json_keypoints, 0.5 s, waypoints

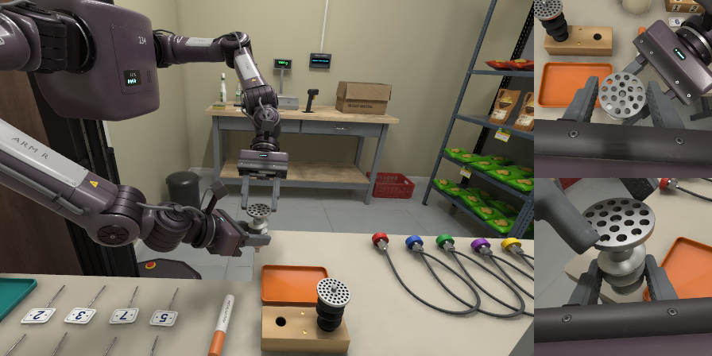R 529 -252 871, 66 62 -43, 69 -73 1, 45. L 529 -250 945, 5 -75 -66, -100 -7 0, 53. Camera 597 -713 1220, -11 91 -41, 99 14 5
{"right": {"points": [449.9, -326.3, 921.9, 507.0, -228.6, 870.5, 551.2, -275.6, 870.9]}, "left": {"points": [523.2, -160.1, 1024.1, 493.0, -252.3, 944.6, 565.7, -247.4, 944.6]}}

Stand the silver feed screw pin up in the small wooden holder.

{"right": {"points": [449.6, -326.3, 922.5, 510.2, -232.1, 871.4, 547.7, -271.9, 871.7]}, "left": {"points": [522.5, -160.4, 1020.1, 497.1, -252.2, 940.5, 560.1, -248.0, 940.6]}}
